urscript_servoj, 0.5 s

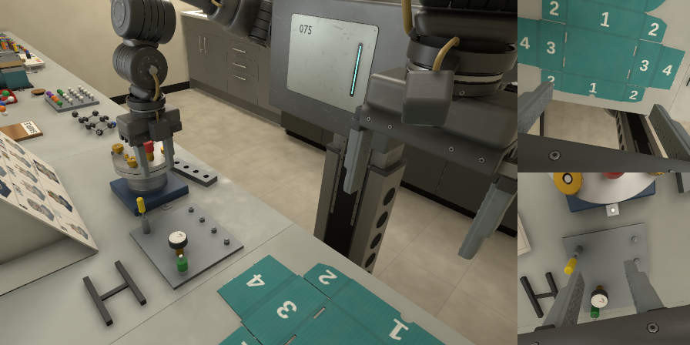R joints 115 18 -116 113 -65 15 89, 473 -139 158, -1 0 -100, -100 -7 1, 47. L joints -26 139 40 121 -67 37 157, 424 346 323, 0 0 -100, 0 -100 0, 110. Torso joints 753. Base. Camera 696 438 517, -56 -63 -53, -76 65 3
servoj([2.0063, 0.3166, -2.0288, 1.9801, -1.1258, 0.2640, 1.5557]) # right
rq_move(147) # right
servoj([-0.4559, 2.4298, 0.7034, 2.1052, -1.1721, 0.6520, 2.7377]) # left
rq_move(0) # left
set_torso([0.753])
set_base([0.000, 0.000, 0.0000])

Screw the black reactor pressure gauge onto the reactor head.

servoj([1.9218, 0.0342, -2.1287, 1.7328, -0.9781, 0.2634, 0.5452]) # right
servoj([-0.4552, 2.4300, 0.7041, 2.1055, -1.1720, 0.6532, 2.7384]) # left
set_base([0.000, 0.000, 0.0002])
